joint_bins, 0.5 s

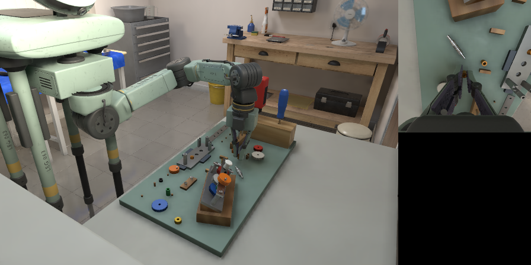R joints -80 102 75 107 -106 -100 51, 644 192 910, 1 0 -100, -99 -16 -1, 8. Torso joints 574. Base. Camera 941 -519 1384, -47 75 -47, 84 54 1

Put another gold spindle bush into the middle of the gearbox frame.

80 135 110 196 102 140 105 0 128 128 128 128
